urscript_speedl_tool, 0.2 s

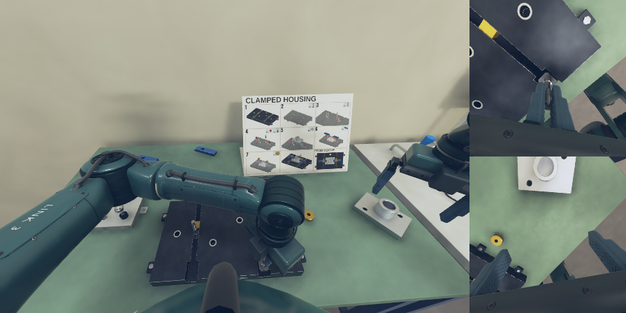R 380 317 230, 0 100 1, 81 1 -58, 110. L 70 427 157, 0 100 0, 56 0 -83, 9. Base. Head -3 40. Camera 504, 0 64 77, 100 0 0

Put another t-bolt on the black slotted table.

speedl(in_tool([0.000, 0.000, 0.000, 0.00, 0.00, 0.00]), a=5) # right
rq_move(0) # right
speedl(in_tool([0.001, 0.001, 0.027, 0.00, 0.00, 0.00]), a=5) # left
rq_move(255) # left
set_base([0.000, 0.000, 0.00])
set_head([0.00, 0.00])
